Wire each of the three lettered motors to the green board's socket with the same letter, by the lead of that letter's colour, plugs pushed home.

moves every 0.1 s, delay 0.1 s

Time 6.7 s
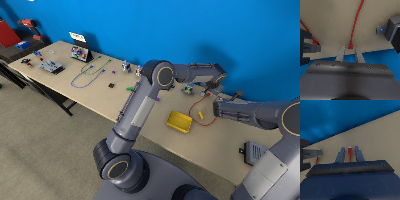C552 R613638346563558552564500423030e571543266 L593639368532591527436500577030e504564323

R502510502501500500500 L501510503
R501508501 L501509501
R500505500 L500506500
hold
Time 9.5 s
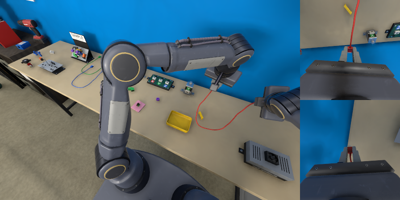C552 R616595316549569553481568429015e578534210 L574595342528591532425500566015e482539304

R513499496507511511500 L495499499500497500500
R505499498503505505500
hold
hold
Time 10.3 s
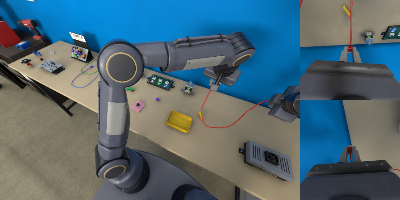C552 R623594315546572553456570444015e578535209 L572594342526591533422500563015e481538303

hold
hold
hold
hold
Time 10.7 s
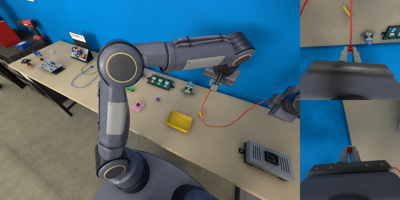C552 R623594315546572553456570443015e578534209 L572594342526591533422500563015e481538303

hold
hold
hold
B500501500
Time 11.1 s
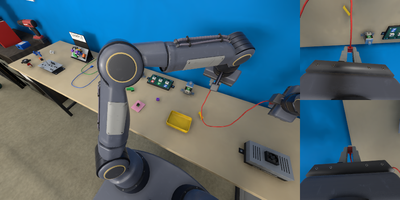C552 R623594315546572553456570443015e578534209 L572594342526591533422500563015e481538303

B500506500
R498499500 B500514500
B500522500
B500530500
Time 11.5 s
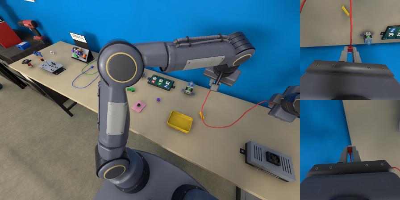C552 R623594315545572553456570444015e577535210 L572594342526591533422499563015e480538303

B500537500
B501544500
B501551500
B500556500
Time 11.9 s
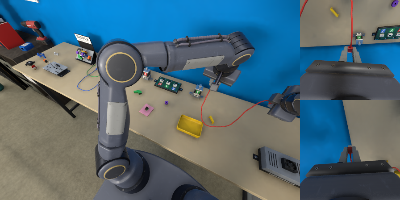C552 R623594315546572553456570444015e577534210 L571594342526591533422499563015e480538303

B500562500
R498499499 B500565500
B501569500
B501571500
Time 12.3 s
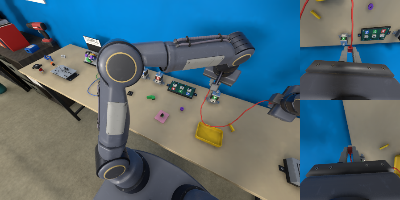C552 R623594315546571553456570444015e578535210 L572594342526591533422500563015e480538303

B501573500
B500573500
B500573499
B500572499
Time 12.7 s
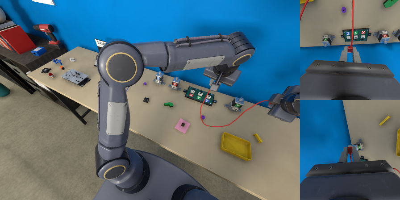C552 R623594315546572553456570443015e578534209 L572594342526591533422500563015e481538303

B501569500
B501565500
B501562500
B500558500
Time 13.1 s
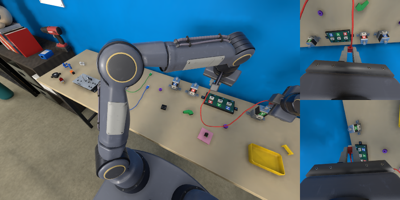C552 R623594315546572553456570443015e578534209 L572594342526591533422500563015e481538302

B500551500
B500544500
B500537500
L501500499 B500531500
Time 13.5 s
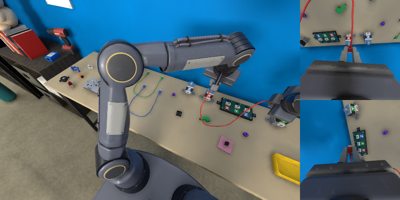C552 R623594315546571553456570443015e578534209 L572594342526591533422500563015e481538302

B500523500
B500515500
B500507500
hold
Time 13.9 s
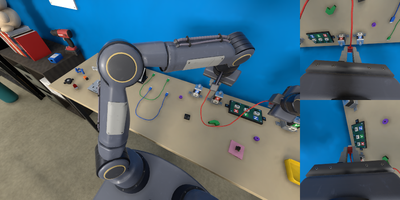C552 R623594315546572553456570443015e578534209 L572594342526591533422500563015e481538302

hold
R501499500502504504500 L500499498500499500500
R503499501505508508500 L501499497500498500500
R508500503509516515500 L502499496500497500500
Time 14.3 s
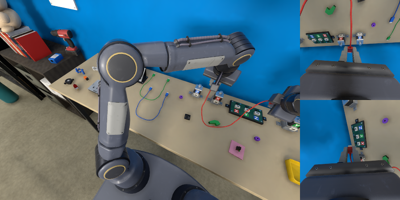C552 R623594315545572553453569445015e578534210 L572594342526591533422500562015e481538303

R512500504513523522500 L504499494500496500500
R513501506515528527500 L507500492500495499500
R511502508515531529500 L511502489501494499500
R506509511514532529500 L515510487501494500500
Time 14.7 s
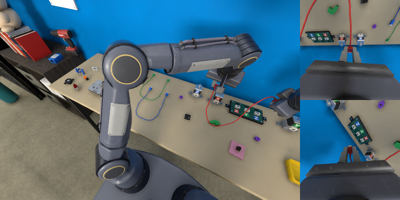C552 R628595317539576552422557476015e578534214 L574595339524591534418500558015e484538301

R502517513513532529500 L519519485500494500500
R499528514512531528500 L522531484500494499500
R495535514510528524500 L523539484501495499500
R490538515506520516500 L521543487501497500500
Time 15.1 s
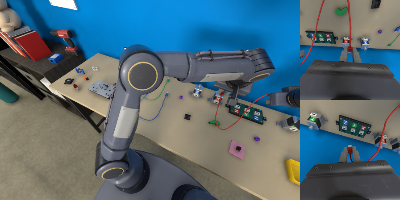C552 R630603322530581551405519526015e579534225 L582603334521590537413500550015e493541299

R488539516504512510500 L518545492500498500500
R490540521502506505500 L514546505
R493537525 L509544518
R496533528 L505538525
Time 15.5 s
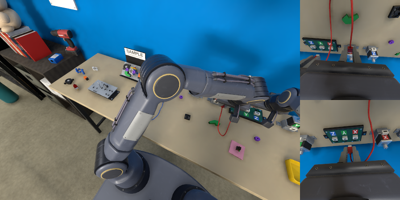C552 R626620330526582550412500547015e579535238 L591622331519590539412499547015e505547299

R500526525 L502530524
R501516516 L500519516
R499507508 L499509508
hold
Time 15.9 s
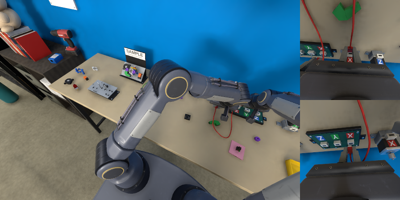C552 R626632340526583550412500547015e581540251 L593636340520590538412500547015e509553303

hold
hold
R499500500 L499499500
R498500500 L499499501
R498501500500501500500 L500499502
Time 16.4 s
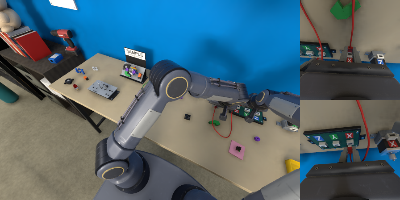C552 R626632341526582550412500547015e581540253 L593636341520590538412499547015e510553304

R498502500 L500499503499499499500
R498504500 L501499505
R498505500 L502499506
R499506499 L502499507
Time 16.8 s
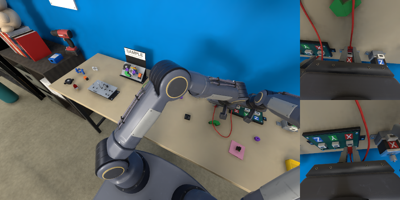C552 R626633341527582550412500547015e581540254 L593636343520590538411501546015e510554305

R499507499500500501500 L503499508
R499510499 L504499510
R499512499 L505499513
R499513499 L507499514
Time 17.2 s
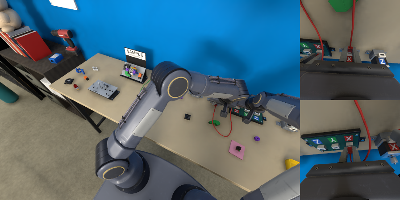C552 R626635342527582551412499548015e583541255 L594636345519591536411500546015e512556307

R499512499 L507499514
R499513499
R499512499
R499509499 L504499509
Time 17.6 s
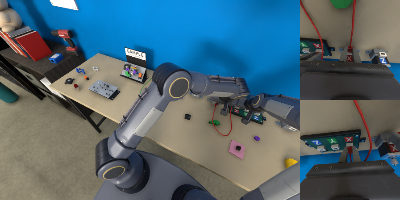C552 R627636342527581552412499548015e583542256 L595636347518592536411500546015e513557309

R499506499 L502499505
R499502499 L501499502
R499499499 L499499500
L499499499
